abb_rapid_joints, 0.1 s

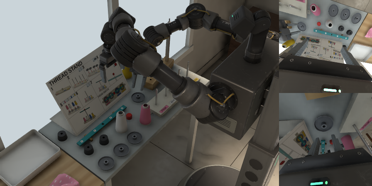R joints 95 1 -114 69 -44 27 -116, 573 71 81, -12 45 -88, -97 -24 1, 39. L joints 135 26 -127 92 -74 38 148, 545 274 319, 0 0 -100, 0 100 0, 110. Torso joints 661. Camera -302 1138 1309, 46 -57 -68, -78 -63 0
T_ROB_R: MoveAbsJ [94.8,0.5,-113.7,68.5,-44.1,27.4,-115.5], vmax, fine, tool0;
T_ROB_R: g_MoveTo 39.0;
T_ROB_L: MoveAbsJ [134.6,26.3,-127.4,92.5,-74.2,38.4,148.3], vmax, fine, tool0;
T_ROB_L: g_MoveTo 110.0;
Set_torso [660.8];

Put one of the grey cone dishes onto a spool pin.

T_ROB_R: MoveAbsJ [93.9,0.3,-114.2,68.1,-43.4,26.6,-116.1], vmax, fine, tool0;
